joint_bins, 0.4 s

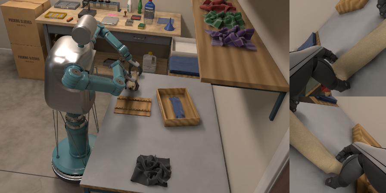R joints 70 -20 -94 78 25 -99 100, 403 177 814, 0 0 -100, 100 -8 0, 62, tips 15 8 125, 21 85 125, 4 85 125. L joints 61 90 -82 121 43 -34 48, 427 392 815, 0 0 -100, -99 14 0, 62, tips 15 -8 125, 21 -85 126, 4 -85 125. Torso joints 255. Base. Camera 433 -1470 1960, 4 80 -59, 100 0 6

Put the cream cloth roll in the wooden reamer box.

128 128 128 128 128 128 128 134 128 134 128 128 124 128 128 124 128 128 128 128 128 128 128 128 142 128 124 128 128 134 128 128 134 128 128 128 128 128
